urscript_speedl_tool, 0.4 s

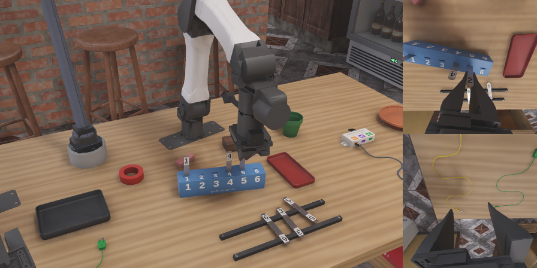R -335 520 416, 1 100 0, 81 -1 58, 75. L 96 550 787, 0 100 -3, 98 0 18, 12. Camera 641, 0 53 85, 100 1 0

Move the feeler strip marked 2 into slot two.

speedl(in_tool([0.000, 0.000, 0.000, 0.00, 0.00, 0.00]), a=5) # right
rq_move(0) # right
speedl(in_tool([0.025, -0.045, -0.110, -0.02, 0.00, -0.01]), a=5) # left
rq_move(227) # left
